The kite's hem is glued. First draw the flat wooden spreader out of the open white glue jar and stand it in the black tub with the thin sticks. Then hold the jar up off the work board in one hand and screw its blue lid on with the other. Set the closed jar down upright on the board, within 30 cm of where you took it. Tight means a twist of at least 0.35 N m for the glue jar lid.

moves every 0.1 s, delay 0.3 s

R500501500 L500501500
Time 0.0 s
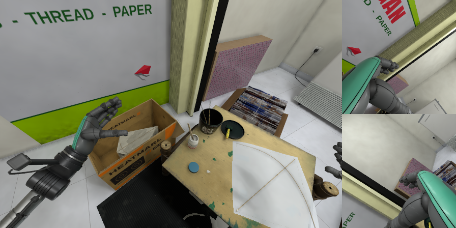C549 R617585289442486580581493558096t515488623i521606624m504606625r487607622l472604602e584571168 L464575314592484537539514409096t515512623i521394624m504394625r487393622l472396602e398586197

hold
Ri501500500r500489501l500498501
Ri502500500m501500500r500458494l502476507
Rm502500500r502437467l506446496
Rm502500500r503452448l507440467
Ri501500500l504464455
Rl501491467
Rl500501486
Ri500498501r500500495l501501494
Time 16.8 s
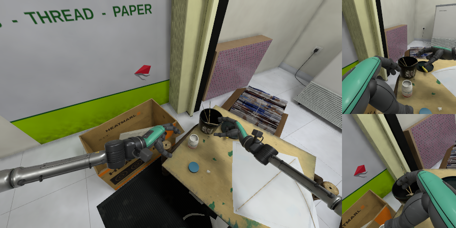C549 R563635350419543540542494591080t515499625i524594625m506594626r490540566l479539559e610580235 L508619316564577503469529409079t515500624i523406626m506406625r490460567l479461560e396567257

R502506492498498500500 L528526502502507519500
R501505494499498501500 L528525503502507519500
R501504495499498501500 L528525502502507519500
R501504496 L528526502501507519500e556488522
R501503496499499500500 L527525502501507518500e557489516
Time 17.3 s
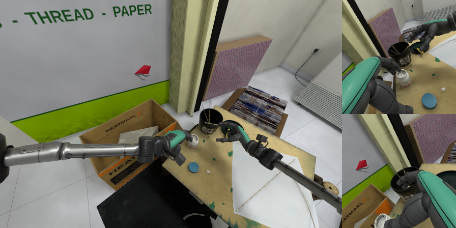C549 R565638344417544535538498593080t515499625i524594625m506594626r490540566l479539559e613578234 L521632317536593499450519415079t515500624i523406626m506406625r490460567l479461560e414561275

R501504496 L523520502502506515500e548495509
R501503496500498500500 L517514501502504511500e533502502
R500504496 L509509500501502506500
hold
hold
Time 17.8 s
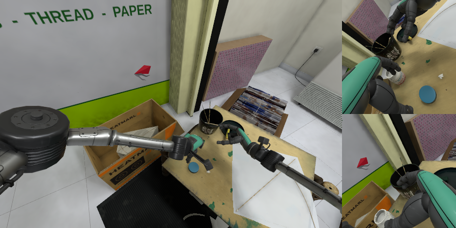C549 R565639342416544532536499593080t515499625i524594625m506594626r490540566l479539559e613577234 L533645318506600499437503422079t515500624i523406626m506406625r490460567l479461560e440557284

L500501499500500500500
hold
hold
hold
hold
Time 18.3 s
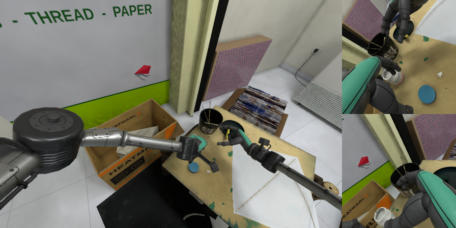C549 R565640341416544531534499594080t515499625i524594625m506594626r490540566l479539559e613577234 L535647318500600500435500424079t515500624i523406626m506406625r490460567l479461560e445558284

hold
Rt500497500i499504500m500502500r499500503l500499502
Rt500493499i498506500m499506500r499503528l502496514
Rt500491499i497506500m498510500r497530552l498512540
Rt500492499i498507499m498509500r497561547l493546545
Rr498560523l492562525
Rr501530503l493549501
Rr501513498l499523493
Rl501509496
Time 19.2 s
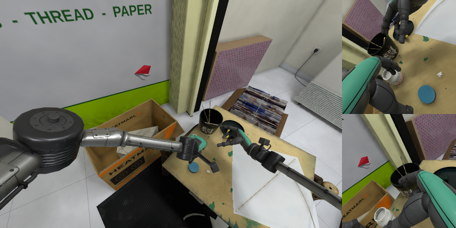C549 R565640341416544531534499594096t515489623i521603625m504604626r487570619l476553603e613577234 L535647318500600500435500424079t515500624i523406626m506406625r490460567l479461560e445558284

R500505499499500500500 L501505499e495513497
R500513499e504505503 L501513498499500500500e488537492
R500523499499500500500e506513505 L500524497e484560489
R500530500e506519505 L500531498e485570487
R500533500499500500500e505523505 L501534499500501500500e490571485
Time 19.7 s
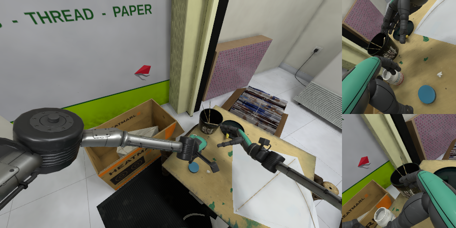C549 R565640341416544531534500594096t515488623i521606624m504606626r488606621l472604602e613577234 L535647318500600500435500424079t515500624i523406626m506406625r490460567l479461560e445560283

R501528500e505522504 L501528499e493561488
R501523500e506520502 L501524499500500500500e495553491
R500521500e506519502 L500521500e496550492
R499521500e506519502 L501522499e498551490
R500519501501500500500e506518502 L501520500501500500500e500552487
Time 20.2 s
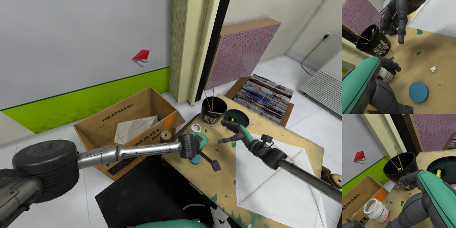C552 R567639336416545530534501594096t515488623i521606624m504606626r488607621l472604602e618571232 L538645312500600498435499424079t515500624i523406626m506406625r490460567l479461560e441576271

R500514502e508516502 L501515501e501551486
R500505502502500501500e508509501 L501507501502501500500e503543486
L501500501e504525489
R500497501 L500498501501500500500
hold
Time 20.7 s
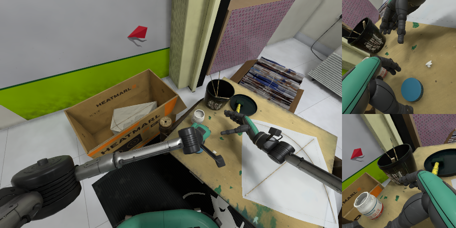C558 R567632325416545531535501594096t515488623i521606624m504606626r488607621l472604602e620565222 L537639302500600499436499424079t515500624i523406626m506406625r490460567l479461560e440586256

hold
hold
L503509493t500496500i500502500m500503500
L504515488t500494500i500503500m500505500
L503520489t500494500i500503500m500505500
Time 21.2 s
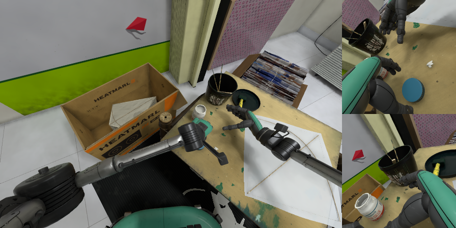C560 R566624325416543532536500593096t515488623i521606624m504606626r488607621l472604602e619558221 L536631302500600500434500425079t515500624i523406626m506406625r490460567l479461560e439584253

L501518496t500496500i500504500m500505500
L500515499
L500509500i500504500
Lt500497500i500499500m500501500r500500499
L500503500t500492500i500502500m500504500r500500498l500500499
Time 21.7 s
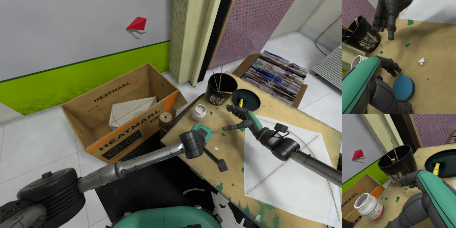C560 R566624325416543532536500593096t515488623i521606624m504606626r488607621l472604602e619558221 L537637298500600500434500425068t515494624i523410626m506411625r490460567l479461560e440586251

Lt500500501m501500500r500500499l500501500
Lt500502500l501500500
Lt500504500i500502500m500499500r500500501l500500501
L499502499t500497500i500504500m500505500
L499501499
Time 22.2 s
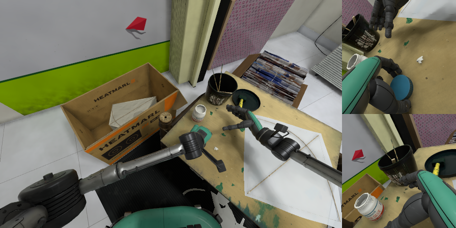C560 R566624325416543532536500593096t515488623i521606624m504606626r488607621l472604602e619558221 L537639299500600500434500425060t515489625i523412626m506415625r490460565l479461559e440586250

L500500500t500496500i500504500m500505500
L500500500t500496500i500504500m500505500
Li500504500m500505500
Lt500501500i500505500m500501500
Li500505500m500499500
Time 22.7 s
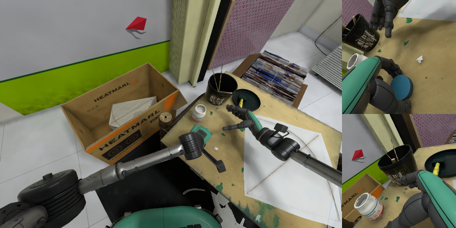C560 R566624324416543532536500593096t515488623i521606624m504606626r488607621l472604602e619558221 L537639298500600500434500425055t515488625i523416626m507419625r490460566l478461560e440586250

Li500505500
Li500505500
Li500501500m500501500
Lt501485499i500506499m499507499r500500499l500500498
L500502500t502471494i499512497m499514496r500500497l501500497
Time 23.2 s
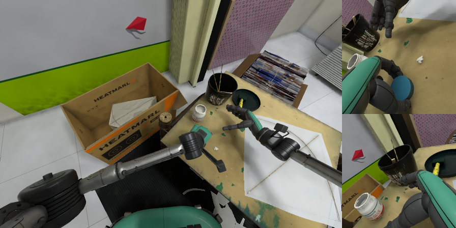C560 R566624324416543532536500593096t515488623i521606624m504606626r488607621l472604602e619558221 L537639298500600500434500425052t515489625i523423626m507420625r490460566l478461560e440586250

Lt503462490i498518496m499517495
Lt503464490i498518496r500500497l501499497
Lt503463489i498521495m500519494r500500497
Lr500500497l500500498
Lt502463489r500500497l500500498
